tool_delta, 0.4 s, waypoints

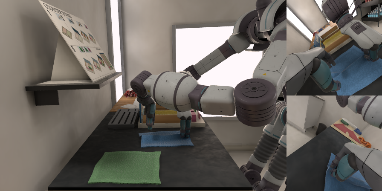R 194 404 1082, 0 100 -1, -7 -1 -100, 0, tips 22 41 153, 30 61 154, 6 60 153. L 22 344 1075, -1 100 0, -8 0 -100, 62, tips 21 -17 153, 30 -99 154, 6 -99 154. Base. Camera 434, -1 18 98, 100 4 0

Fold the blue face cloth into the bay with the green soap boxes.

R502499501500500500500t502517495i499488495m500498499 L500496500500500500501t500500500i500500500m500501500 B500500500
